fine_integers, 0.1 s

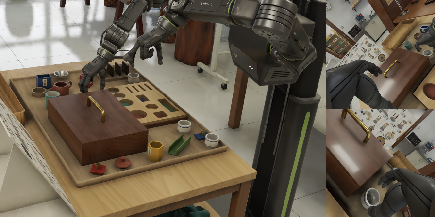R 629 -122 865, 0 0 -100, 94 34 0, 52, tips 13 7 105, 20 72 105, 5 72 105, -9 34 55, -18 32 50. L 521 98 1055, 0 0 -100, -100 3 0, 75, tips 13 5 104, 20 -81 106, 5 -84 105, -8 -34 56, -18 -33 50. Base. Camera 978 1397 1614, -33 -82 -46, -94 33 9
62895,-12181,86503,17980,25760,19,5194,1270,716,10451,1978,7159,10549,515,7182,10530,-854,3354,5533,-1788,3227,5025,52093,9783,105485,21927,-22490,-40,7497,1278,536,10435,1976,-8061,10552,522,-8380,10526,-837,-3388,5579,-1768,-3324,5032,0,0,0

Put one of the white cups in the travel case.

62958,-12089,84620,17971,25758,12,5236,1283,684,10451,1975,7142,10547,516,7199,10532,-865,3393,5595,-1771,3267,5043,50377,12146,102322,20092,-24138,-56,5439,1278,-664,10435,1976,-6961,10552,522,-7180,10526,-844,-3392,5553,-1778,-3271,5040,0,-1,0
